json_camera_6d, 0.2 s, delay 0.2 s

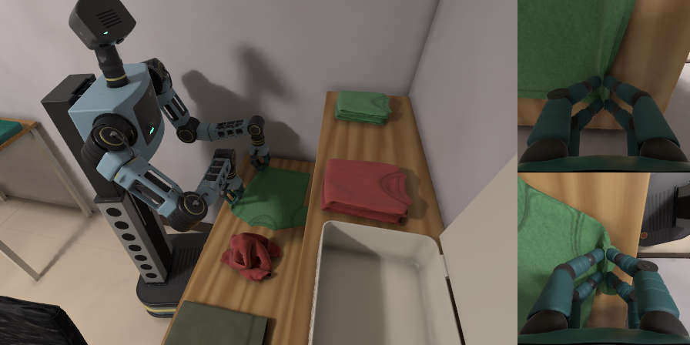R -102 109 1210, 9 75 66, -96 -10 25, 0, tips 19 -6 132, 19 9 132, -19 8 132, -19 -7 132. L 11 -31 1354, 9 74 66, -96 -10 25, 0, tips 19 5 132, 19 -10 131, -19 -7 132, -19 8 133. Base. Camera 921, -5 -74 -67
{"right": {"position": [-0.102, 0.109, 1.210], "rotation": [-0.247, 0.660, -0.710, -0.964, -0.097, 0.246], "gripper": 0.000, "thumb": [0.019, -0.006, 0.132], "index": [0.019, 0.009, 0.132], "middle": [-0.019, 0.008, 0.132], "ring": [-0.019, -0.007, 0.132]}, "left": {"position": [0.011, -0.031, 1.354], "rotation": [-0.251, 0.661, -0.707, -0.963, -0.099, 0.249], "gripper": 0.000, "thumb": [0.019, 0.005, 0.132], "index": [0.019, -0.010, 0.131], "middle": [-0.019, -0.007, 0.132], "ring": [-0.019, 0.008, 0.133]}, "base": [0.000, 0.000, 0.000]}

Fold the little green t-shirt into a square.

{"right": {"position": [-0.146, 0.109, 1.213], "rotation": [-0.248, 0.659, -0.710, -0.960, -0.070, 0.270], "gripper": 0.000, "thumb": [0.019, 0.022, 0.113], "index": [0.019, -0.032, 0.101], "middle": [-0.019, -0.031, 0.101], "ring": [-0.019, 0.032, 0.102]}, "left": {"position": [-0.033, -0.030, 1.358], "rotation": [-0.251, 0.658, -0.710, -0.959, -0.072, 0.273], "gripper": 0.000, "thumb": [0.019, -0.024, 0.112], "index": [0.019, 0.029, 0.102], "middle": [-0.019, 0.031, 0.101], "ring": [-0.019, -0.033, 0.100]}, "base": [0.000, 0.000, 0.000]}
